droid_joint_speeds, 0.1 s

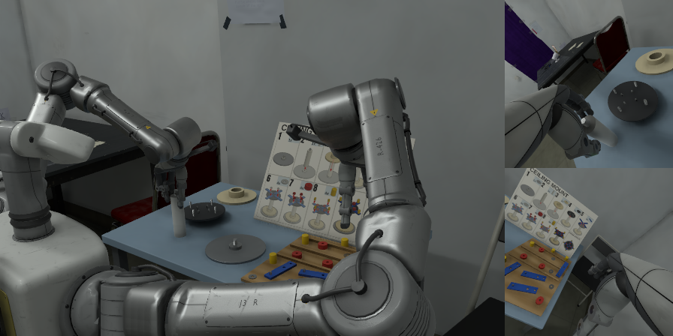R joints 72 97 -32 106 -85 89 -148, 500 -375 238, 0 0 -100, 100 0 0, 104, tips 9 -10 133, 25 112 135, 7 113 135, -11 113 131. L joints 129 59 -110 129 106 -97 159, 523 218 109, 0 0 -100, -20 -98 0, 47, tips 13 -19 134, 25 -83 136, 6 -82 135, -11 -43 71. Torso joints 473. Base. Camera -252 -830 611, 68 66 -31, 68 -73 -5

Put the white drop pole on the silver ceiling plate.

[0.00, 0.00, 0.00, 0.00, 0.00, 0.00, 0.00, 0.00, 0.000, 0.000, 0.000, 0.000, 0.000, 0.000, 0.000, 0.000, 0.000, 0.000, 0.000, 0.000, 0.00, 0.00, 0.00, 0.00, 0.00, 0.00, 0.00, 0.64, 0.000, 0.000, 0.000, 0.000, 0.020, 0.000, 0.000, 0.010, 0.000, 0.000, 0.000, 0.000, 0.000, 0.000, 0.000, 0.00]
